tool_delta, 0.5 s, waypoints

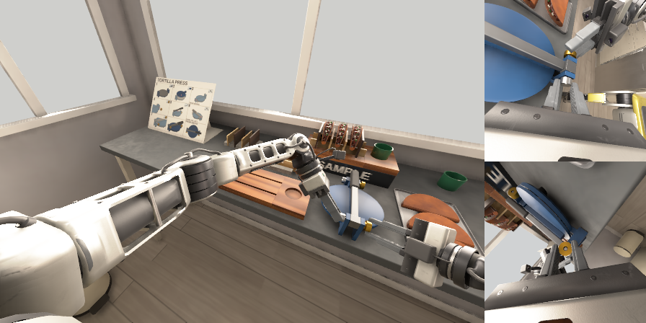R 321 379 265, -43 41 80, -29 78 -55, 24. L 249 378 308, 49 64 -59, -43 -41 -80, 20. Base. Head 24 34. Camera 438, 0 56 83, 100 0 0

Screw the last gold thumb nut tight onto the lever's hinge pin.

R501499502437500575476 L497500500568499567495 B500500500
